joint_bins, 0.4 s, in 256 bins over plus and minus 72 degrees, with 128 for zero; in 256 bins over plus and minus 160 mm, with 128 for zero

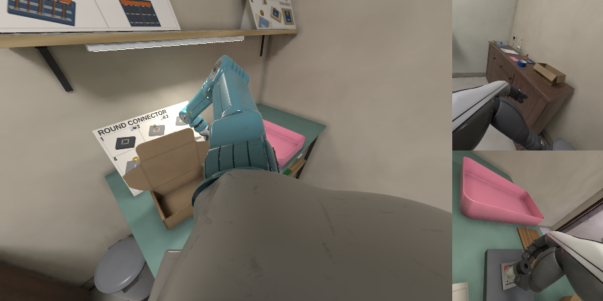R joints -10 105 -33 74 -70 83 -20, 184 -678 81, 0 0 -100, -100 9 0, 32, tips 15 23 124, 24 71 125, 6 71 125. L joints -11 17 8 144 32 -63 65, 415 194 145, 38 -77 -52, -86 -50 11, 96, tips 15 12 123, 21 -106 124, 4 -106 125. Torso joints 278. Base. Head -86 39. Camera 86 -85 564, 6 -77 -63, -100 -8 0

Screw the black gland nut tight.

128 128 128 128 128 128 128 60 128 132 128 128 123 128 128 124 128 128 128 128 128 128 128 128 255 128 128 128 128 128 128 128 128 128 128 128 128 128 128 128
